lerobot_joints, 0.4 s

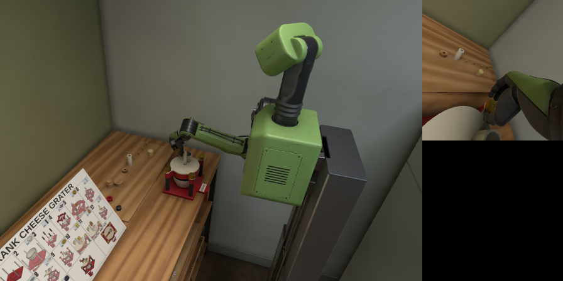R joints 2 34 112 -92 44, 451 -407 1000, -10 -16 -98, 75 -66 3, 37, tips 16 21 124, 23 73 126, 7 73 125, -10 40 66. Torso joints 853. Base. Camera 125 710 1849, 13 -82 -56, -97 -21 9
{"j1.pos": 2.2, "j2.pos": 34.2, "j3.pos": 111.6, "j4.pos": -91.8, "j5.pos": 43.7, "grip.pos": 38, "thumb_x.pos": 15.8, "thumb_y.pos": 21.1, "thumb_z.pos": 124.4, "index_x.pos": 23.3, "index_y.pos": 72.8, "index_z.pos": 125.9, "middle_x.pos": 6.6, "middle_y.pos": 72.7, "middle_z.pos": 125.2, "ring_x.pos": -9.9, "ring_y.pos": 40.0, "ring_z.pos": 66.1, "t1.pos": 852.8, "forward.pos": 0.0, "left.pos": 0.0, "turn_left.pos": 0.0}

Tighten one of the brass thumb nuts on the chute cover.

{"j1.pos": 0.9, "j2.pos": 34.3, "j3.pos": 112.2, "j4.pos": -88.7, "j5.pos": 36.3, "grip.pos": 39, "thumb_x.pos": 13.8, "thumb_y.pos": 20.1, "thumb_z.pos": 124.4, "index_x.pos": 23.3, "index_y.pos": 72.7, "index_z.pos": 125.9, "middle_x.pos": 6.6, "middle_y.pos": 72.9, "middle_z.pos": 125.3, "ring_x.pos": -9.9, "ring_y.pos": 40.0, "ring_z.pos": 66.2, "t1.pos": 852.7, "forward.pos": 0.0, "left.pos": 0.0, "turn_left.pos": 0.0}
